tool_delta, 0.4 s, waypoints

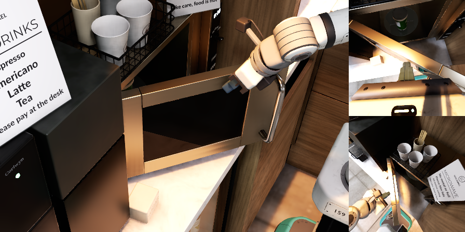R 144 743 824, -45 84 32, 59 1 81, 0. Camera 970, 2 71 70, 100 -3 0

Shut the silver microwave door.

R561540540499500500500
